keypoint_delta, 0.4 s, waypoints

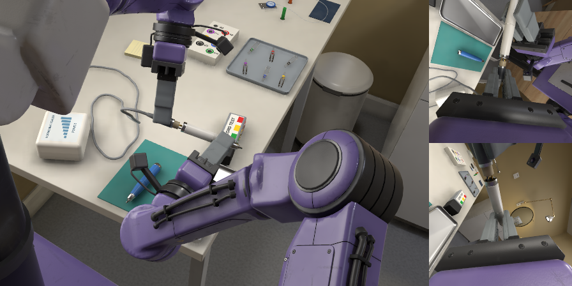R 76 631 606, 51 -6 86, 16 -97 -16, 16. L -29 603 638, -7 82 -56, -5 -57 -82, 14. Camera 801, 7 72 69, 100 -10 0

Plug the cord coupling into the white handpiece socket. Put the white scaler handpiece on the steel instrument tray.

R500500500502484497498514502 L510502498500508512499492488
